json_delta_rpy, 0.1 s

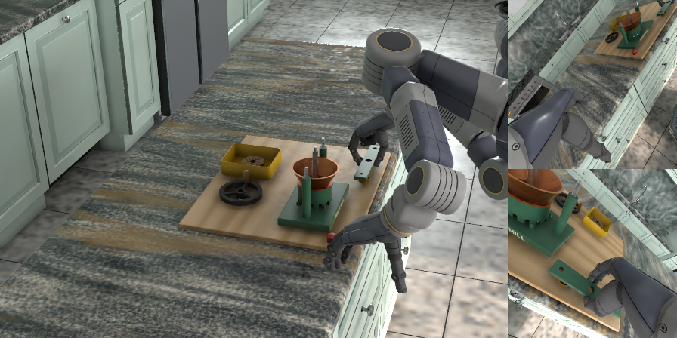R 378 -413 924, 0 0 -100, 98 -19 0, 24, tips 15 28 124, 23 67 125, 7 67 125, -10 40 59, -21 39 53. L 369 290 1084, 0 1 -100, -82 57 0, 96, tips 15 12 123, 21 -105 124, 4 -106 125, -13 -107 122, -28 -104 102. Base. Camera 384 1392 1865, 14 -87 -47, -99 -14 -3

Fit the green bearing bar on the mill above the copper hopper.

{"right": {"position": {"x": 5.3, "y": 8.3, "z": 14.1}, "grip": 0.10}}
